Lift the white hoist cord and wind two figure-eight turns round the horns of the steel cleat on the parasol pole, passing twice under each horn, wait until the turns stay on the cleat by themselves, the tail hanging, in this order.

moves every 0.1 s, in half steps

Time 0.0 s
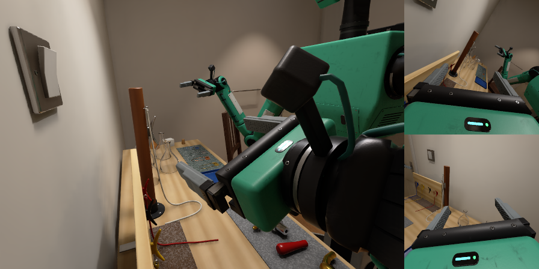C516 R485512496431506428431464563110e573587537 L505522322450507586579464549110e620549286

R503498501 L503498501500500500460
L500502506503494501460
L497510516505486502460
L493520528508478506460
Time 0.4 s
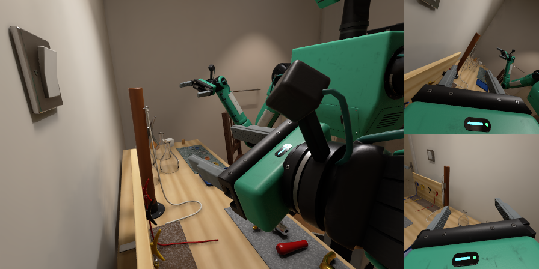C516 R485512496431507428431464563110e573586537 L504523324444504583576464553059e622551286

L490528537511470507469
L488534544513466508500
L488536546513464508500
L487538549511464509500
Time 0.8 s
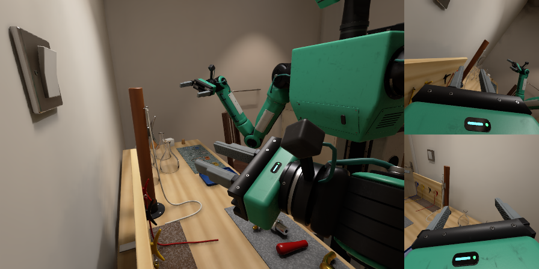C516 R485512496431507428431464563110e573586537 L501531333426494567563462567038e630560291

L486542553510464509500
L485548560508464510500
L483554567505462509500
L483548569503468508500
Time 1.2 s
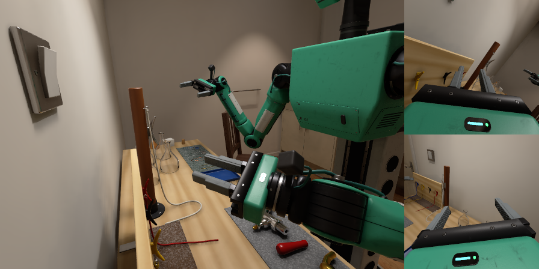C516 R485512496431507428431464563110e573586537 L498541346412486544546462580038e634566295

L487542561499476504500e464428449
L488540553498480501500e451432455
L485546554494480494500e440456478
L480556572489482487500
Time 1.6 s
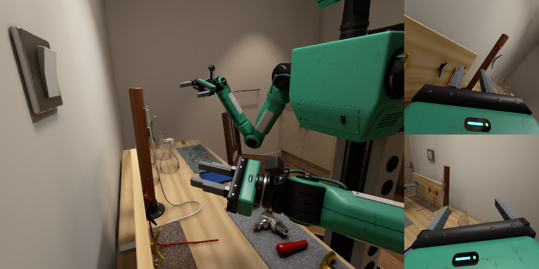C516 R485512496431507428431464563110e573587537 L495551359406488531534464587038e625555288

L475560581484484478500
L473560583482486472500
L473556577481486470500
L476552572481486469500
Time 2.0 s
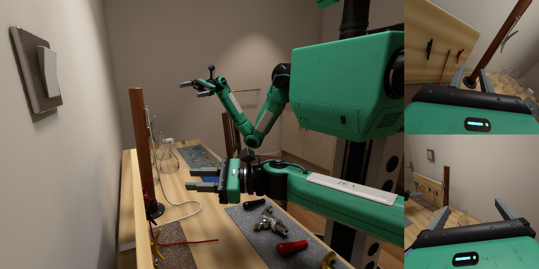C516 R484512496431507428431464563110e573586537 L489563375403510521518471594038e605551292

L479548568481486469500
L481548568481486469500
L483548567481484469500
L483546569481484469500
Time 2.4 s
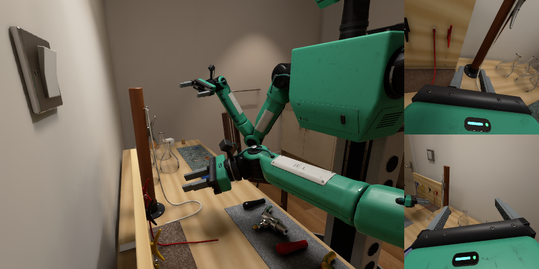C516 R485512496431507428431464563110e573586537 L485574390406533508502483599038e585549303

L482548572481484469500
L481550574483484468500
L484548571484486472500
L489540561488490477500
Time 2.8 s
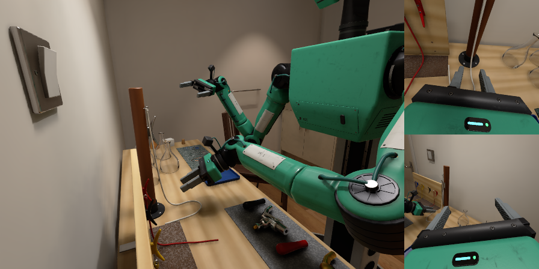C516 R484512497431507428431464563110e573586537 L481585405415552493490497599038e568551322

L495528542492494484500
hold
hold
L501498497500500500500
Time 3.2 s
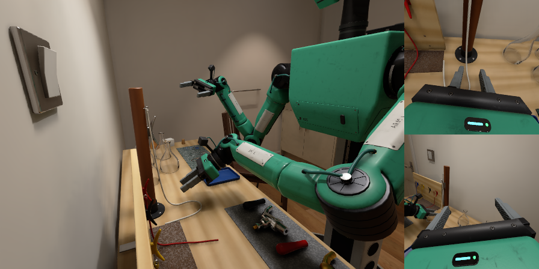C516 R485512496431507428431464563110e573586537 L480587409418557490488500599038e564551329

hold
hold
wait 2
L504496499
hold
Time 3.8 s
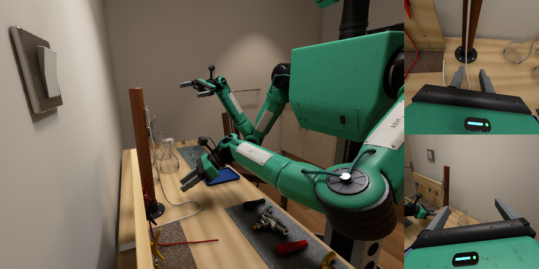C516 R485512496431506428431464563110e573586537 L480587409418557490488500599038e564551330

L504496499
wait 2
L496512495500500500492
L489526491
L483542489499500498500
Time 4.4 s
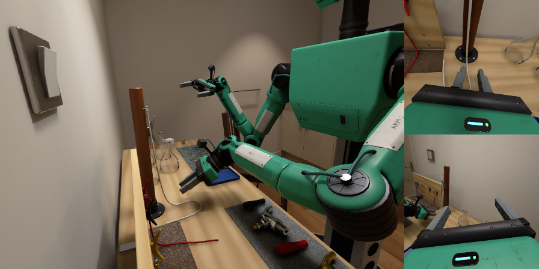C516 R485512496431506428431464563110e573586537 L479590408418557490488500599030e564552330

L483548489501500497500
L487546492501500497500
L492536494
L497526497
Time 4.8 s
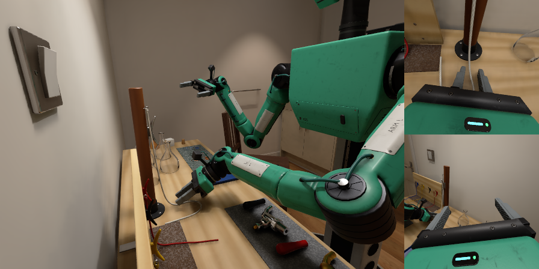C516 R484512496431507428431464563110e573586537 L475599406419558490488500599030e565555331

L501518497
L501508497
hold
hold
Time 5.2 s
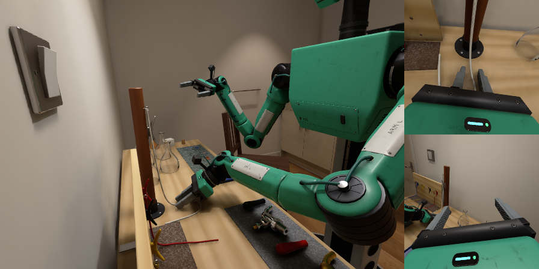C516 R485512496431506428431464563110e573586537 L475602406419558490488500599030e566556332

L502498499499500498492
hold
L501498497500500500492
hold
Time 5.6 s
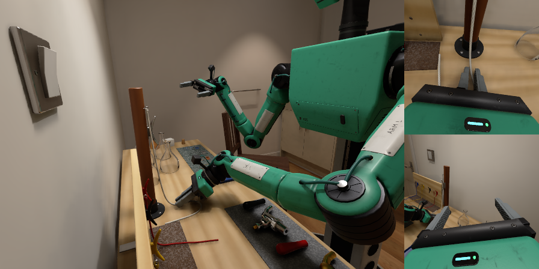C516 R485512496431506428431464563110e573586537 L475602406420559490488500599014e566556332

L502498499500500500494
hold
L502498499500500500497
hold
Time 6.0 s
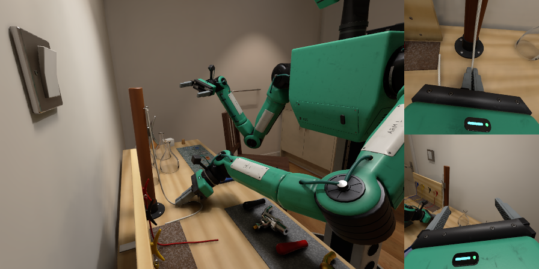C516 R485512496431506428431464563110e573586537 L475602406420559490488500599003e565556332

hold
hold
hold
L501488502501502502500
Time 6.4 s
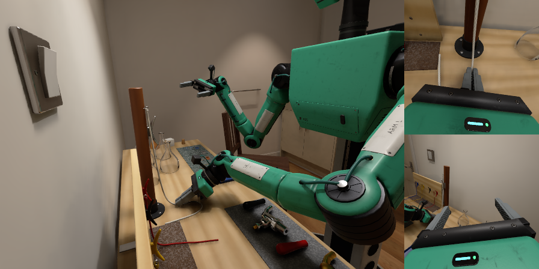C516 R485512496431506428431464563110e573586537 L475602406420559490488500599003e565556332

L496480508
L475480521
L455490536
L449496553
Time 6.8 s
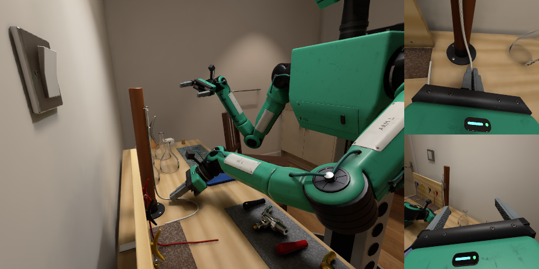C516 R485512496431507428431464563110e573586537 L469599412419558491488500599003e562554336

L454498569
L460498586
L469496595
L499482596
